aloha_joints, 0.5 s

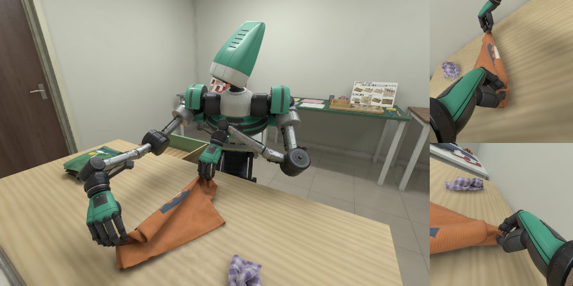R joints 65 25 -16 51 74 -68 -44, 716 -236 835, 10 35 -93, 76 58 30, 0, tips 17 43 122, 21 59 125, 4 57 125, -12 53 122, -28 55 110. L joints 63 15 -75 129 22 -103 78, 352 -98 836, -3 -12 -99, -97 25 0, 0, tips 15 -47 121, 21 -59 126, 3 -55 124, -12 -52 122, -28 -54 109. Torso joints 173. Base. Camera 1064 102 1286, -90 -19 -38, -21 98 -1
[1.094, 0.260, -1.314, 2.252, 0.380, -1.792, 1.359, 0.00, 0.015, -0.047, 0.121, 0.021, -0.059, 0.126, 0.003, -0.055, 0.124, -0.012, -0.052, 0.122, -0.028, -0.054, 0.109, 1.136, 0.441, -0.284, 0.895, 1.297, -1.189, -0.765, 0.00, 0.017, 0.043, 0.122, 0.021, 0.059, 0.125, 0.004, 0.057, 0.125, -0.012, 0.053, 0.122, -0.028, 0.055, 0.110, 0.173, 0.000, 0.000, 0.000]

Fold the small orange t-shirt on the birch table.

[1.084, 0.174, -1.395, 2.156, 0.330, -1.757, 1.393, 0.00, 0.017, -0.057, 0.116, 0.021, -0.048, 0.122, 0.004, -0.051, 0.123, -0.013, -0.052, 0.122, -0.027, -0.054, 0.109, 1.129, 0.473, -0.277, 0.836, 1.305, -1.216, -0.830, 0.00, 0.017, 0.055, 0.117, 0.020, 0.048, 0.121, 0.004, 0.053, 0.123, -0.012, 0.053, 0.122, -0.027, 0.055, 0.110, 0.173, 0.000, 0.000, 0.000]
